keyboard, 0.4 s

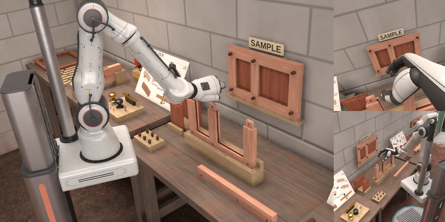R 99 709 1540, -2 61 79, 98 -16 14, 64, tips 21 24 176, 34 109 178, 9 109 178, -14 57 94, -30 55 85. Base. Camera 1044, -5 46 89, 99 10 0

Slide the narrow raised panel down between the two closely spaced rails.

> a37 w69 k13 q6 l2
